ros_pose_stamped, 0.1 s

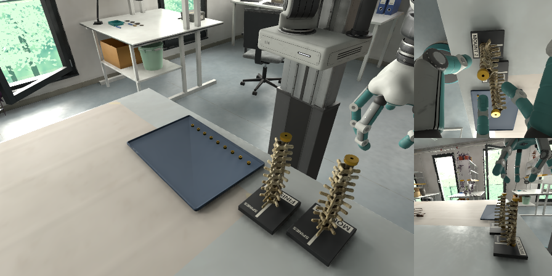R 476 567 324, 0 0 -100, 64 -76 0, 60, tips 0 -38 147, 113 -37 129, 22 31 147, -22 31 147, -113 -36 129. Base. Camera 974 721 626, -45 -68 -59, -83 56 -2
pose: {position: {x: 0.4764, y: 0.5665, z: 0.3245}, orientation: {x: 0.939, y: 0.343, z: -0.001, w: 0.000}}
gripper: {position: 0.0599}
thumb: {thumb_x: 0.0000, thumb_y: -0.0382, thumb_z: 0.1466}
index: {index_x: 0.1127, index_y: -0.0370, index_z: 0.1287}
middle: {middle_x: 0.0219, middle_y: 0.0307, middle_z: 0.1469}
ring: {ring_x: -0.0223, ring_y: 0.0308, ring_z: 0.1467}
little: {little_x: -0.1126, little_y: -0.0363, little_z: 0.1291}
base: {forward: 0.0000, left: 0.0000, turn_left: 0.000}

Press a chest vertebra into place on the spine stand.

pose: {position: {x: 0.4764, y: 0.5665, z: 0.3241}, orientation: {x: 0.939, y: 0.344, z: -0.001, w: 0.000}}
gripper: {position: 0.0602}
thumb: {thumb_x: 0.0000, thumb_y: -0.0384, thumb_z: 0.1470}
index: {index_x: 0.1128, index_y: -0.0371, index_z: 0.1286}
middle: {middle_x: 0.0220, middle_y: 0.0309, middle_z: 0.1470}
ring: {ring_x: -0.0222, ring_y: 0.0312, ring_z: 0.1471}
little: {little_x: -0.1129, little_y: -0.0362, little_z: 0.1287}
base: {forward: -0.0001, left: -0.0001, turn_left: 0.000}
